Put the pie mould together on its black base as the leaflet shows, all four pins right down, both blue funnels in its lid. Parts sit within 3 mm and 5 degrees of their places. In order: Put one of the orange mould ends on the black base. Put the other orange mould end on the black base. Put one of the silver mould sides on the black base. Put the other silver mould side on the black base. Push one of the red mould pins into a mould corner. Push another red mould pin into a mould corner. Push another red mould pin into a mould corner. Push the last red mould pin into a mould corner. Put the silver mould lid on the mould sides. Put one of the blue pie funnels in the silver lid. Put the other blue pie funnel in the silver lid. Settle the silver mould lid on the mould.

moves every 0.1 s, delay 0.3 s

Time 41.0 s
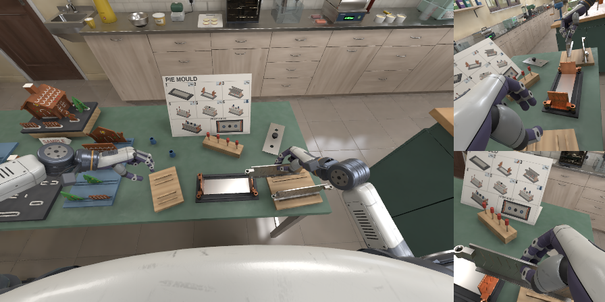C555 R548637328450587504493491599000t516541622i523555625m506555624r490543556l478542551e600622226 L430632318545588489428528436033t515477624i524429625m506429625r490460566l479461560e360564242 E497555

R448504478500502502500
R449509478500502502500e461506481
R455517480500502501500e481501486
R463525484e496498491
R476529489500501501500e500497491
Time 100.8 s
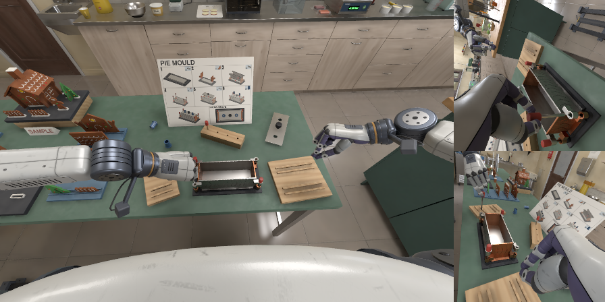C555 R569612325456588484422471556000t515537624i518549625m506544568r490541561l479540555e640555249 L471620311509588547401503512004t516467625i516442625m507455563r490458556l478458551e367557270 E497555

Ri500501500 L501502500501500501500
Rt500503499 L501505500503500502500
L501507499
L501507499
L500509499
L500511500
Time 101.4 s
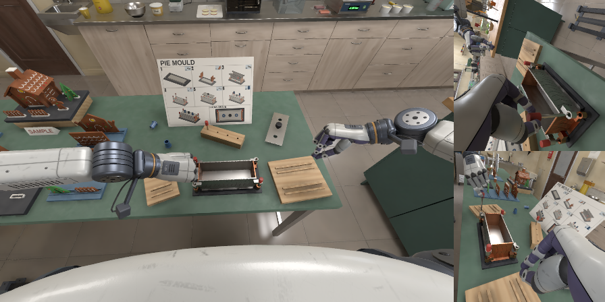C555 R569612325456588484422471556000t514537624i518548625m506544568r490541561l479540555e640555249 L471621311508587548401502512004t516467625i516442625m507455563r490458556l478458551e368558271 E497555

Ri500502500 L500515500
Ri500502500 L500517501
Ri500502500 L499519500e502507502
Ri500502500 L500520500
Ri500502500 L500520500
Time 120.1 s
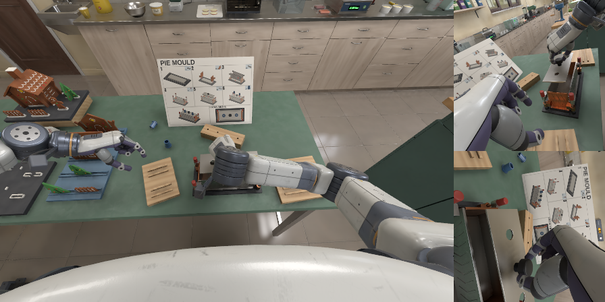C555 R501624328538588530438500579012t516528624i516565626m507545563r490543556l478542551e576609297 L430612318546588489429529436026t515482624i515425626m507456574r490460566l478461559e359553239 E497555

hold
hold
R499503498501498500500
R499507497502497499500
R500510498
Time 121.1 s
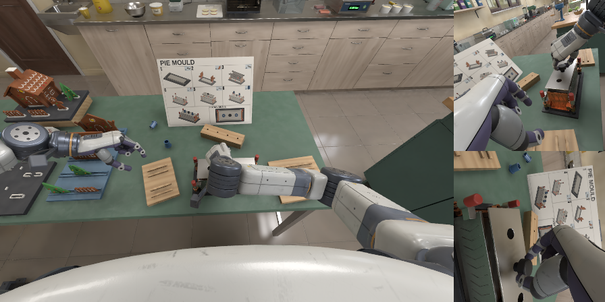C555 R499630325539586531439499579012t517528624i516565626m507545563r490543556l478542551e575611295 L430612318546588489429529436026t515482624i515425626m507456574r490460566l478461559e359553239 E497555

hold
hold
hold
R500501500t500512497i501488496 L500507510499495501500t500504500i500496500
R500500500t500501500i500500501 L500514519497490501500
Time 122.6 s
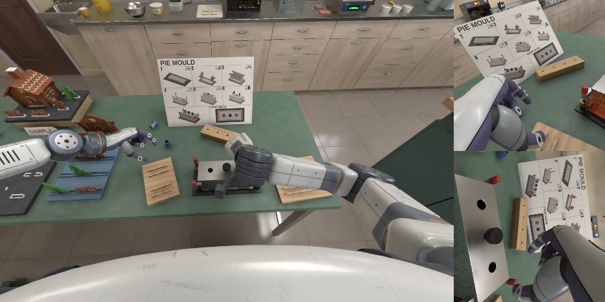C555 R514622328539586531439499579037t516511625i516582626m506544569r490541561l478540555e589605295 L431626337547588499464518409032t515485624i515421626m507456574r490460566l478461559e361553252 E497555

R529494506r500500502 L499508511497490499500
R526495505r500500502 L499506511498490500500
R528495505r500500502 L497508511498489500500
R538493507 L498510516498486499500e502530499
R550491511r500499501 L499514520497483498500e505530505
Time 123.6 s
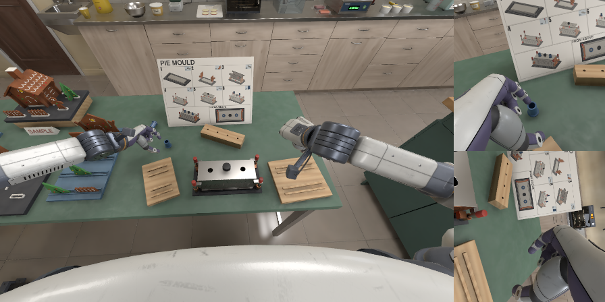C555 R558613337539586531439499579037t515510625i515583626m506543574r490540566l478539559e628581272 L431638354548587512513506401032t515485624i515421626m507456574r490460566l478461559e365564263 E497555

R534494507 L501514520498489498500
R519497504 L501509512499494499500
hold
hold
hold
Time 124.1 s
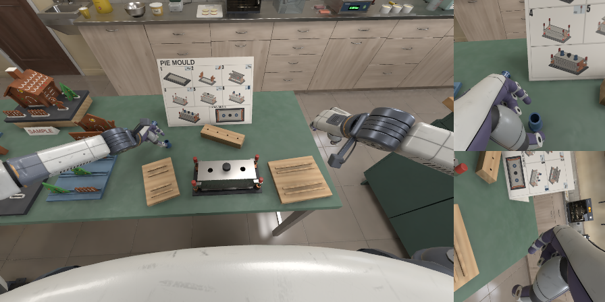C555 R579609342539586532439499579037t515510625i515583626m506543574r490540566l478539559e639560255 L431645366548586519537500407032t515485624i515421626m507456574r490460566l478461559e371575271 E497555

hold
L500500500
L500503500t500494500i500505500
L500508500501500500500
L500512500i500505500
L500514500t500496500i500505500
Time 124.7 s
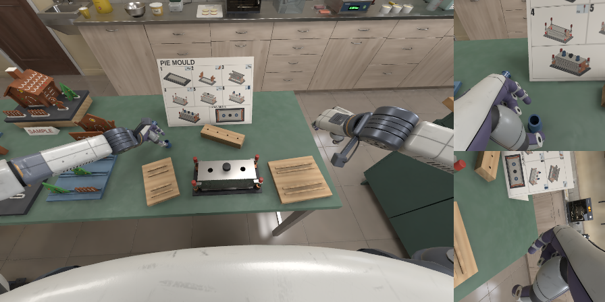C555 R581609342539586532439499579037t515510625i515583626m506543574r490540566l478539559e639559254 L432646367548586520539500408032t515485624i515421626m507456574r490460566l478461559e372575272 E497555

L500512501t500496500i500505500
L500509501i500505500
L500505500t500496500i500506500
Lt500496500i500506500
Lt500496500i500506500
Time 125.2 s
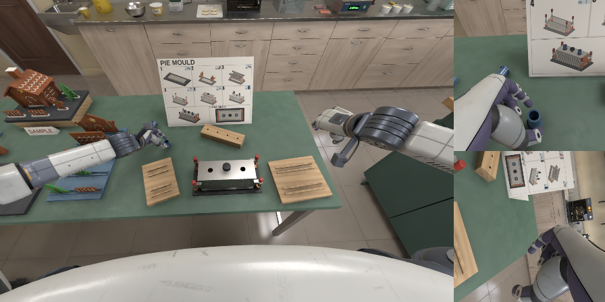C555 R581609342539586532439499579037t515510625i515583626m506543574r490540566l478539559e639559254 L432651367548585520539500408022t515479624i515428626m507456574r490460566l478461559e374579272 E497555

Lt500496500i500506500
Lt500496500i501506500
Lt499500500i500502500
Lt500495499i501506498
Lt501490497i502510496m500500497r500500497l501500498
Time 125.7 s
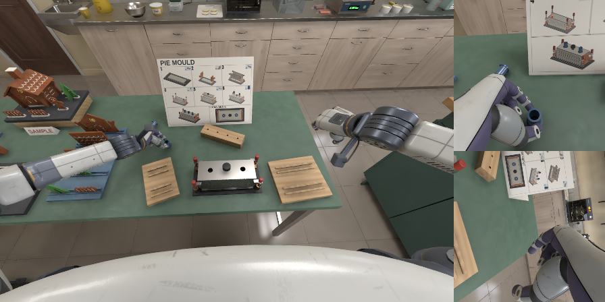C555 R581609342539586532439499579037t515510625i515583626m506543574r490540566l478539559e639559254 L431653367548585521539500408011t515473624i515437626m507456574r490460566l478461559e374580272 E497555

Lt502486496i502513495
Lm500500497r500500497l501499497
L501496500m500500497r500500497
L501488500m500500497r500500497l501500498
L504477497m500500497r500500497l500500498e494486499
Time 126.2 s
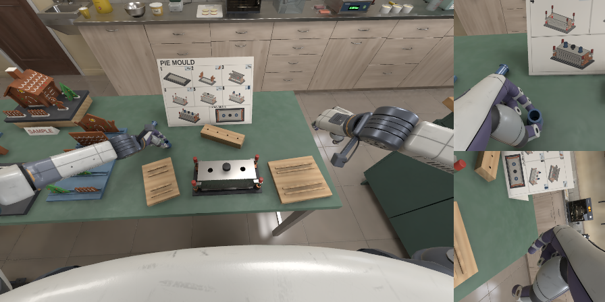C555 R581609342539586532439499579037t515510625i515583626m506543574r490540566l478539559e639559254 L431653367548585521539500408009t515472624i516439625m507456572r490460564l479461558e374580272 E497555

L509468492500498500500
L518463485500496500500m500500497r500499497l500500498
L527464477500495500500
L534469472500494500500m500500497r500499498l500499498
L540475468500492500500e504503506
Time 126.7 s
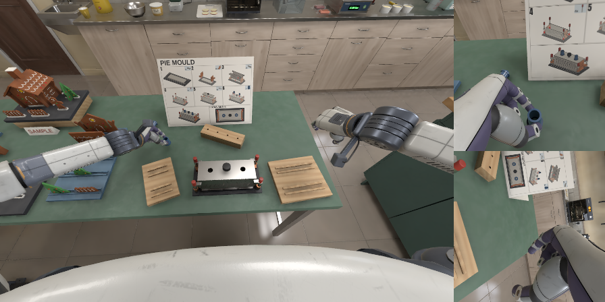C555 R581609342539586532439499579037t515510625i515583626m506543574r490540566l478539559e639559253 L433645366547586521540501408009t515472624i516439625m507456568r490460560l479460554e372575271 E497555

L542480467499492500500m500499498r499499499l500499498
L543483466500492500500
L543486466500491500500
L543486465500491500500r500499499l500499500
L544487465499492500500e532521530
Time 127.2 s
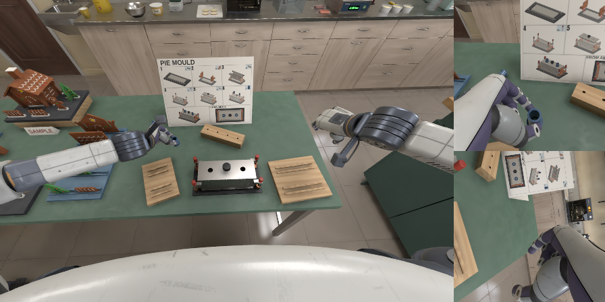C555 R581609342539586532439499579037t515510625i515583626m506543574r490540566l478539559e639559254 L450630352544586527551501414009t515471624i516439625m507455564r490459557l478459552e373576272 E497555

L544490465499492500500e539522532
L543496467500493500500e544525530
L539503470500494500500e545527523
L530511476500496500500e536524514
L517516486
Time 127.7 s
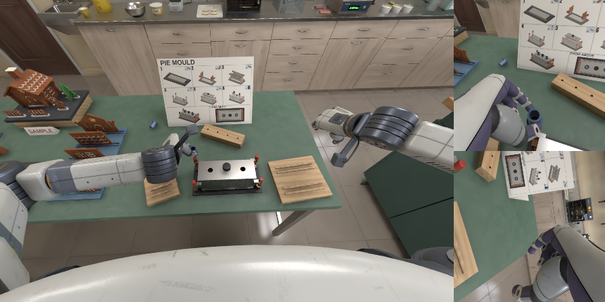C555 R581609342539586532439499579037t515510625i515583626m506543574r490540566l478539559e639559254 L471623335540585533563500422009t515471624i516439625m507455563r490458556l478458551e386586285 E497555

L507515494499499500500
L502508498
hold
hold
hold
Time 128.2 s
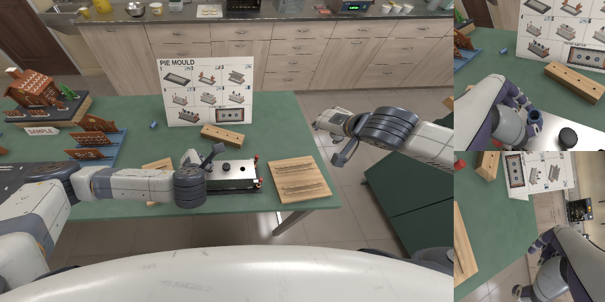C555 R581609342539586532439499579037t515510625i515583626m506543574r490540566l478539559e639559254 L483628325538585536568500427009t515471624i516439625m507455563r490457556l478458551e401596291 E497555

L499504501499500499500
L498509501498500498500
L498511500
L499509500
L500508500
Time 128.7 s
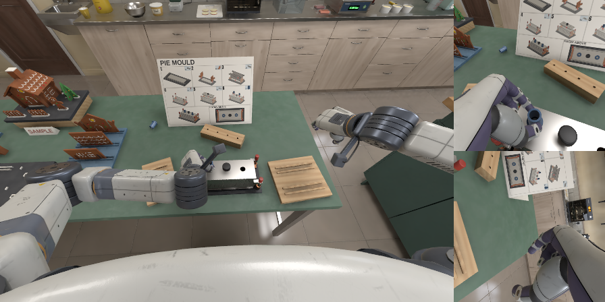C555 R581609342539586532439499579037t515510625i515583626m506543574r490540566l478539559e639559254 L484629325539585535568499427009t515471624i516439625m507455563r490457556l478458551e401596290 E497555

L500508500
L500506500
hold
hold
hold
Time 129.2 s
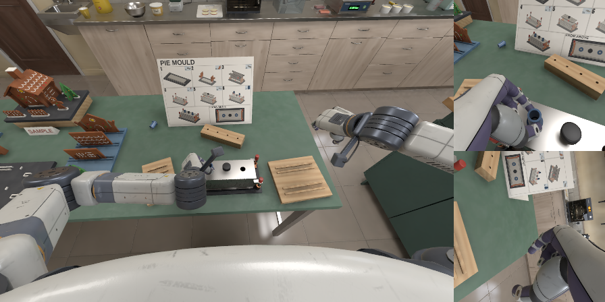C555 R581609342539586532439499579037t515510625i515583626m506543574r490540566l478539559e639559254 L483633325540585534568497427009t515471624i516439625m507455563r490457556l478458551e400598288 E497555

Lt500493499i501506499
Lt500499500i500499500
Lt500502500i500498500
Lt500504500i500496500
Lt500510500i500488500m500500502r500501502l500501501
Lt499515500i499483500m500501506r500501504l501502505
Lt499510500i499487500m499502508l500501503
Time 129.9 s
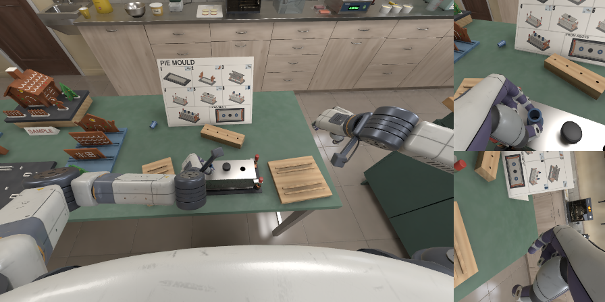C555 R581609342539586532439499579037t515510625i515583626m506543574r490540566l478539559e639559254 L483634325540585534568497427012t516473624i516438625m507455563r490457556l478458551e399598288 E497555

Lm499501507r500501506l501502503
Lm499500505l501502503
Lt500499500m500500503r500501505
L500496500t500499500r500500502
L500489500r500500502l500500501e500495505
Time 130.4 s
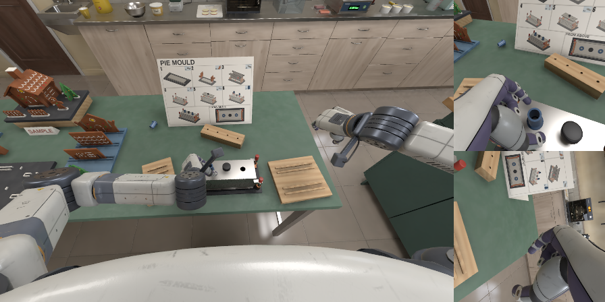C555 R581609342539586532439499579037t515510625i515583626m506543574r490540566l478539559e639559254 L483634325540585534568497427033t515487624i515421625m506457571r490459561l478460555e400598288 E497555

L498480502l500500501e498490507
L493473507500499500500e495486507
L483476516501498500500l500499501e486483501
L470487527501496500500e476482493
L462500534502495500500e471484486
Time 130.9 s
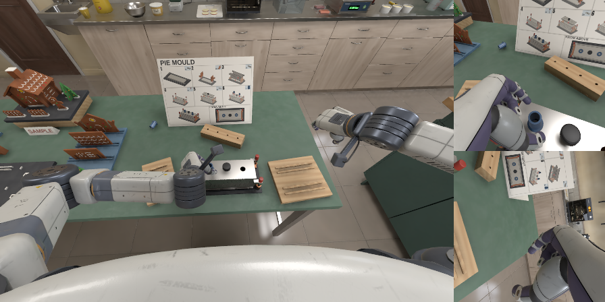C555 R581609342539586532439499579037t515510625i515583626m506543574r490540566l478539559e639559254 L483630325540585534568497427032t515486624i515421625m506457574r490460566l479462558e399596290 E497555

L459508537502494501500e474487484
L459513537503493501500e479490485
L460515536503492501500e483492487
L461517536503492501500e487495489
L461517537503492501500e491496491
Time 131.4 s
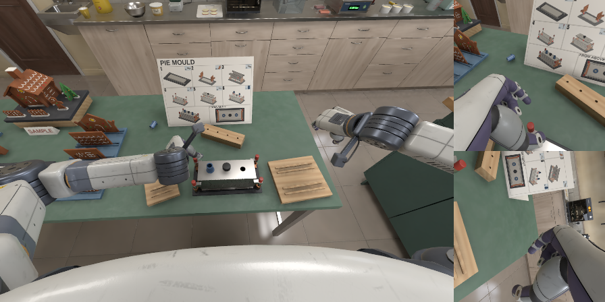C555 R581609342539586532439499579037t515510625i515583626m506543574r490540566l478539559e639559254 L469625338537585538573499431032t515486624i515421625m506457574r490460566l478461559e389588286 E497555

L461517535503492501500e494497494
R500500500 L460517535503491501500
L461516535503491502500
L462516536502492502500
L463516536502492502500
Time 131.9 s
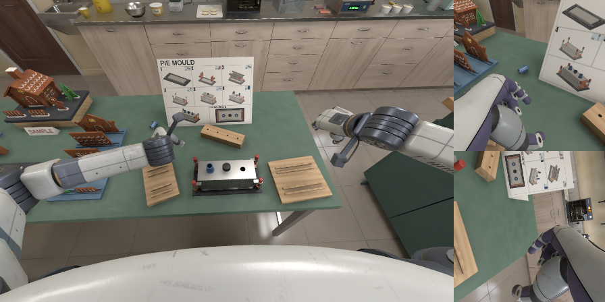C555 R581609342539586532439499579037t515510625i515583626m506543574r490540566l478539559e639559254 L451633355530583546581503441032t515486624i515421625m506457574r490460566l478461559e383586281 E497555

L462517536502492501500e506502506
L461517535503492501500e507501508
L461516536503493502500
L463516534502494502500
L466514532501495502500
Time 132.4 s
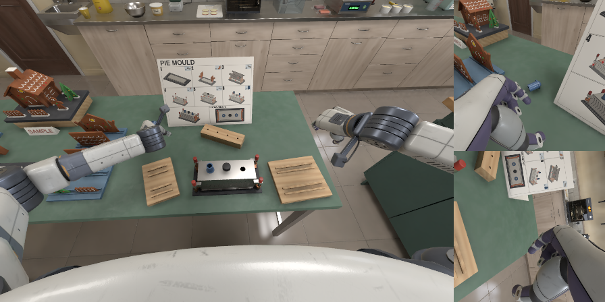C555 R581609342539586532439499579037t515510625i515583626m506543574r490540566l478539559e639559254 L428642376520582553589508455032t515486624i515421625m506457574r490460566l478461559e384587282 E497555

L473511526501496501500
L480508519501497501500
L488505512501498500500
L495502506
hold
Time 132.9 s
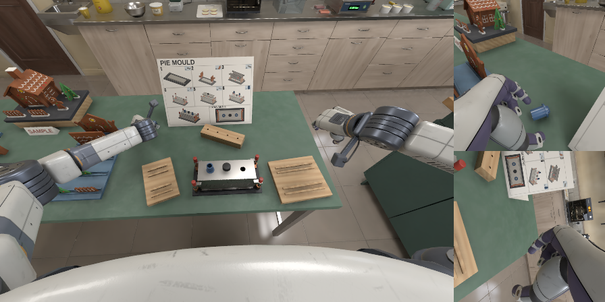C555 R581609342539586532439499579037t515510625i515583626m506543574r490540566l478539559e639559253 L411649391513581557592511463032t515486624i515421625m506457574r490460566l478461559e389588286 E497555

hold
hold
L501506500500500501500t500495500i500505500
L501513501501500501500e506503503
L501516500t500495500i500505500
L500514500t500496500i500504500
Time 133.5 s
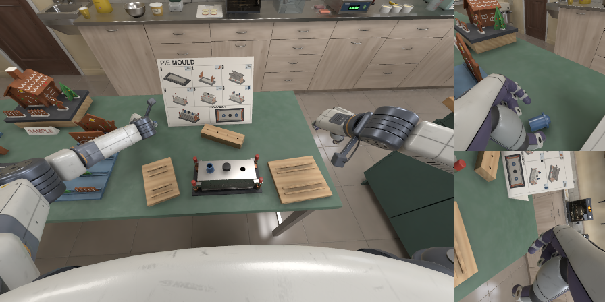C555 R581609342539586532439499579037t515510625i515583626m506543574r490540566l478539559e639559254 L407651395512580558593511466032t515486624i515421625m506457574r490460566l478461559e391589288 E497555

L500509500i500504499r500500499
Lt500498500i500502500r500500499
Lt500496499i500505499
Lt500499500i500500501r500500501
Li500499500r500500501
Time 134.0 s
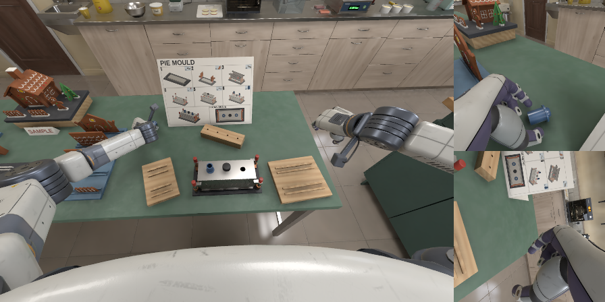C555 R581609342539586532439499579037t515510625i515583626m506543574r490540566l478539559e639559253 L407657396511580559593512466022t515479624i515427625m506457574r490460566l478461559e394591288 E497555

Lt500497500i500504500
Lt500496500
Lt500495500
Lt500496500i500504500
Lt500496500i500504500
Lt500496500i500504500
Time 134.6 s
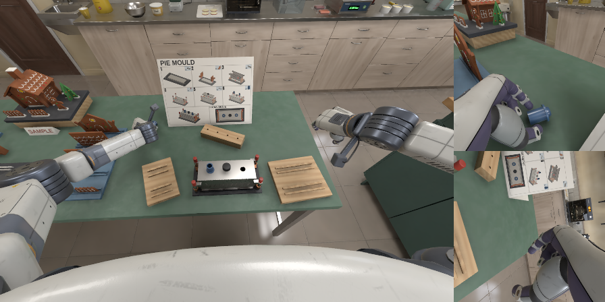C555 R581609342539586532439499579037t515510625i515583626m506543574r490540566l478539559e639559254 L407657396511580559593512466015t515475624i515433625m506457574r490460566l478461559e394591289 E497555

Lt499496500i500504500
Lt500499499i500502499
Lt500494498i501507498m500500499r500500498l501500499
Lt501489497i502511497m500500497r500500497l501500497
Lt501488497i502511497r500500497
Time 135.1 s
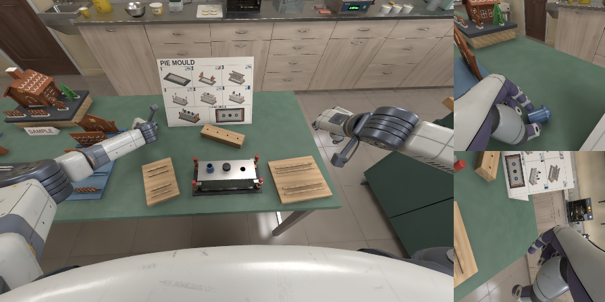C555 R581609342539586532439499579037t515510625i515583626m506543574r490540566l478539559e639559254 L407657396511580559593512466009t515470625i515436626m506457574r490460566l478461559e394591289 E497555

Lt501488497i501511497m500500497r500500497l501500497
L500496500t501488497i501512497m500500497r500500497
L500488500m500500497r500500497l500499498
L503478498499501501500i502512496m500500497r500500497l500500498
L509470494497504501500
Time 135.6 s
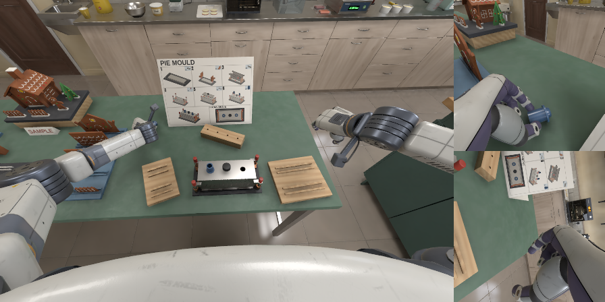C555 R581609342539586532439499579037t515510625i515583626m506543574r490540566l478539559e639559254 L407657396511580559593512466007t515469624i515438625m506456570r490460562l479461556e394591289 E497555

L518470489495508502500m500500497r500499497l500499498
L525475485492512504500e486482497
L530484482491515505500m500500497l500499498e489484499
L530488483491516506500r499499498l500499499e491486499
L529491483490517506500e494489500
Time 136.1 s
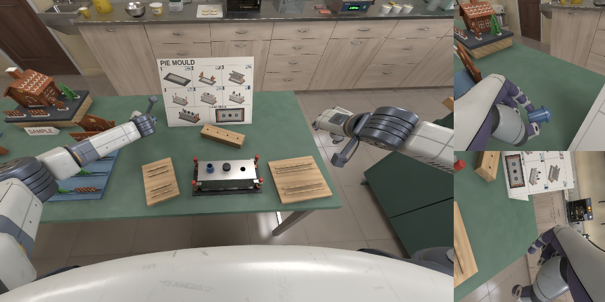C555 R581609342539586532439499579037t515510625i515583626m506543574r490540566l478539559e639559254 L412645392513583554590513458007t515469624i515438625m506456566r490459558l479460553e389587287 E497555

L528491484490517506500m500499499r500499499l500499499e496489502
L526492485491516507500e497489503
L525494485492516508500
L525494486493516508500
L525494486493516508500
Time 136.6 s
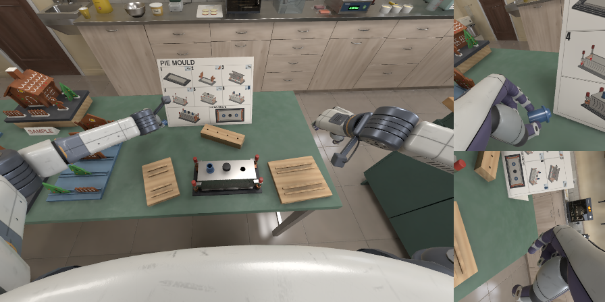C555 R581609342539586532439499579037t515510625i515583626m506543574r490540566l478539559e639559253 L426640384517591537575512435007t515469624i515438625m507456564r490458556l478458551e385580287 E497555

L524494487493516509500
L524494487493516509500
L523494487494516509500
L524495486495516509500e505489509
L523495487496516510500e506490509
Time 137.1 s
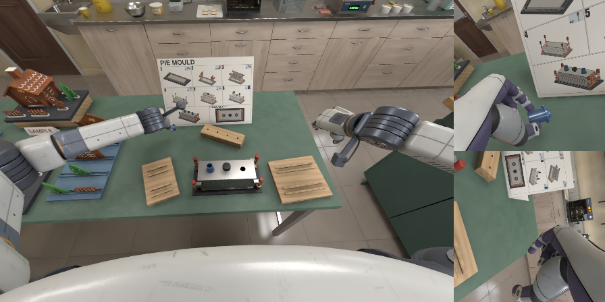C555 R581609342539586532439499579037t515510625i515583626m506543574r490540566l478539559e639559253 L438637376511597521552512416008t515469624i515438625m507455563r490458556l478458551e385576289 E497555

L523495487496516510500e507492509
L522496487496516511500e507493509
L523495487497517511500
L522495486498516511500
L523494486499516510500
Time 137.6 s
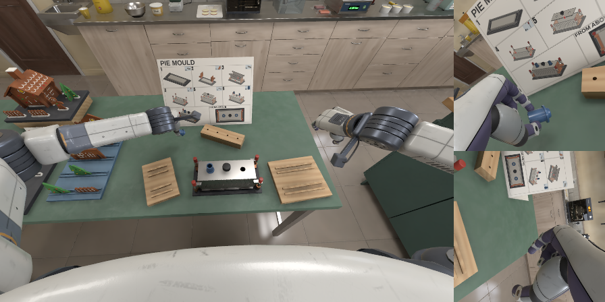C555 R581609342539586532439499579037t515510625i515583626m506543574r490540566l478539559e639559254 L450634368496599510522511403008t515469624i515438625m507455563r490458556l478458551e388572294 E497555

L523495486499516510500
L522496486500516511500
L522496486500516511500
L522496486501516511500e513492511
L522495486502516511500
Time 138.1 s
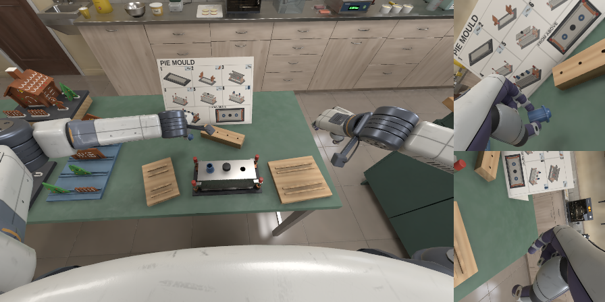C555 R581609342539586532439499579037t515510625i515583626m506543574r490540566l478539559e639559254 L461632361480597511491510401008t515469624i515438625m507455563r490458556l478458551e392569298 E497555

L523495485502516511500
L522496484502516510500
L522496485503516510500
L522496485504516510500
L523496484505516510500e517495510
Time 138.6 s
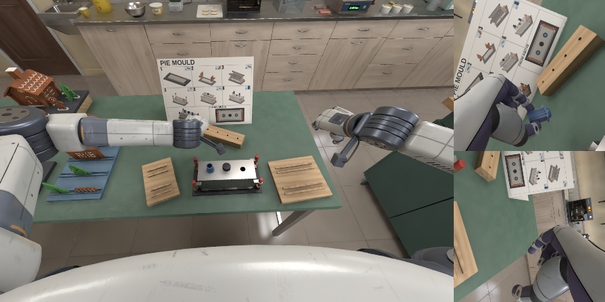C555 R581609342539586532439499579037t515510625i515583626m506543574r490540566l478539559e639559254 L471630355467592520465508407008t515469624i515438625m507455563r490458556l478458551e398566303 E497555

L523496483506516510500e517494510
L523496483506516509500e517495509
L523495483506516509500e517494509
L522495484507516509500
L523496483507516508500
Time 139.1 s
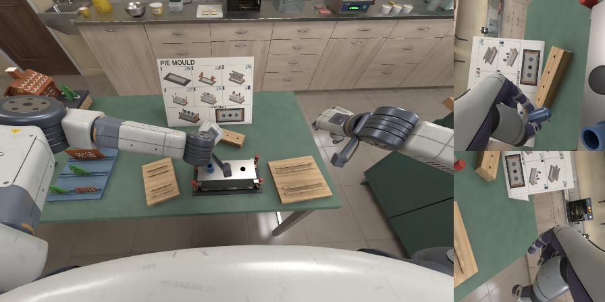C555 R581609342539586532439499579037t515510625i515583626m506543574r490540566l478539559e639559253 L483627347459582540437506423008t515469624i515438625m507455563r490458556l478458551e406563308 E497555

L524496482507516507500
L526496481508516507500
L526497481509516507500e524497508
L527498480509516507500
L528499479509516506500e521510504
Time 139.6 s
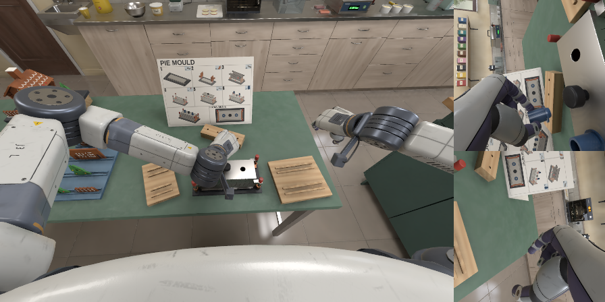C555 R581609342539586532439499579037t515510625i515583626m506543574r490540566l478539559e639559253 L495624339462570560417504444008t515469624i515438625m507455563r490458556l478458551e415562312 E497555

L529503478509516505500t502488496r499499500e517526499
L529509478510515504500e514538495
L524514482508513503500e508537493
L515518488505509502500e502535490
L507515495503505501500e497525491
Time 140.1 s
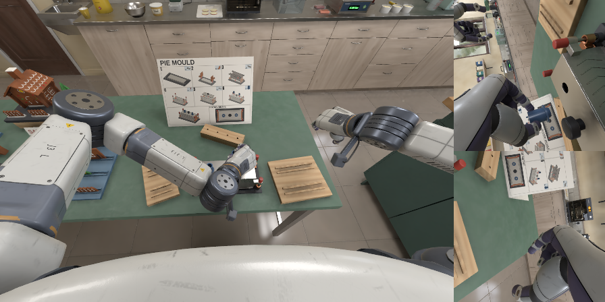C555 R581609342539586532439499579037t515510625i515583626m506543574r490540566l478539559e639559254 L509623329475555579405501469008t516469624i515438625m507455563r490458556l478458551e426566315 E497555

hold
hold
hold
L500503499e498505498
L499507499501500501500e497512495
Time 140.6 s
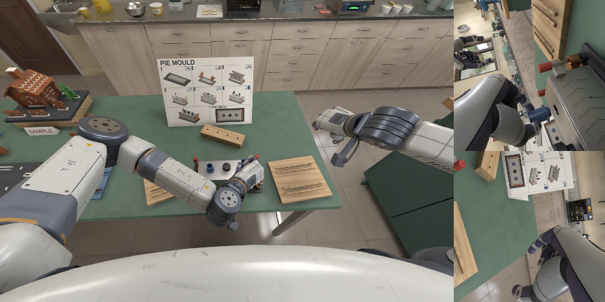C555 R581609342539586532439499579037t515510625i515583626m506543574r490540566l478539559e639559253 L516629325483549586402500480007t516469624i515438625m507455563r490457556l478458551e428580311 E497555

L499509499e496515493
L499509500e496513493
L499508500e497509495
L499509500
hold
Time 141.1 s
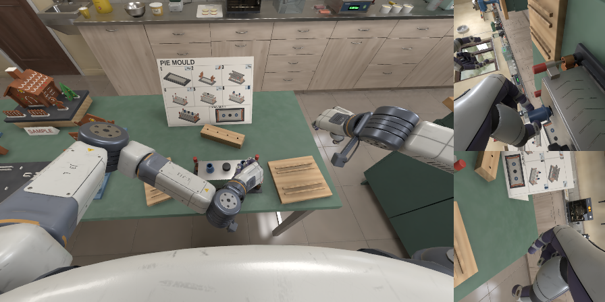C555 R581609342539586532439499579037t515510625i515583626m506543574r490540566l478539559e639559253 L515632325483548586402500480007t516469624i515438625m507455563r490457556l478458551e427584309 E497555

hold
hold
L500502501
hold
R499501498499499504500 L500500501
